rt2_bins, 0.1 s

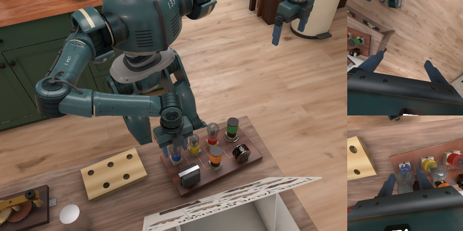R 443 -165 87, 0 -1 -100, 15 99 -1, 56. L 412 328 294, 0 0 -100, 0 100 0, 110. Base. Camera 922 -418 884, -57 31 -76, 55 83 -7

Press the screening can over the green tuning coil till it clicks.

0 129 128 137 128 128 128 126 128 128 128 128 128 128 0 128 128 128
